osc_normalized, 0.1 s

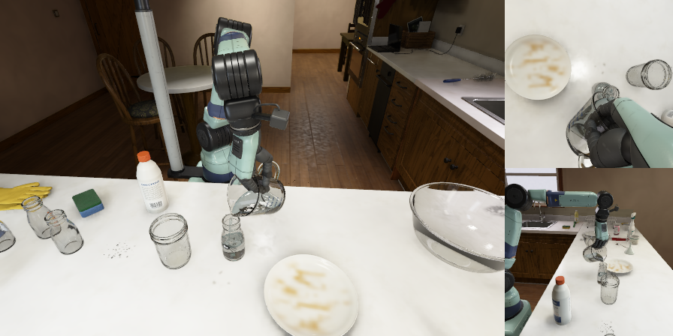R 263 -439 211, 50 50 -71, -51 -49 -71, 0, tips 26 67 103, 19 78 126, 3 67 127, -12 68 121, -28 76 108. Camera 291 -930 554, -12 83 -55, 99 12 -3

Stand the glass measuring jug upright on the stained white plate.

[0.020, 0.018, -0.031, -0.072, 0.064, -0.001, 1.00, 0.000, 0.000, 0.000, 0.000, 0.000, 0.000, 0.000, 0.000, 0.000, 0.000, 0.000, 0.000, 0.000, 0.000, 0.000]
